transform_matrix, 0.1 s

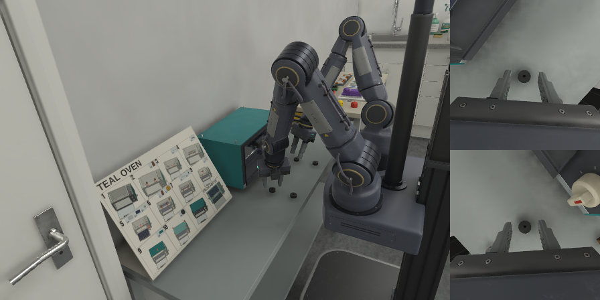R 359 -138 9, 20 28 -94, 82 -57 0, 44. L 357 124 9, 19 -28 -94, -82 -57 1, 45. Base. Camera -62 1040 667, 50 -74 -45, -85 -52 -9
right matrix: 0.536 0.821 0.195 0.359 0.772 -0.571 0.281 -0.138 0.342 0.000 -0.940 0.009; gripper: 0.044
left matrix: 0.542 -0.818 0.192 0.357 -0.768 -0.575 -0.282 0.124 0.341 0.005 -0.940 0.009; gripper: 0.045
base: 0.000 0.000 0.000

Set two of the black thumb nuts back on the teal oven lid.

right matrix: 0.536 0.821 0.196 0.359 0.772 -0.570 0.281 -0.138 0.342 0.000 -0.940 0.006
left matrix: 0.542 -0.818 0.192 0.357 -0.768 -0.575 -0.282 0.124 0.341 0.005 -0.940 0.007
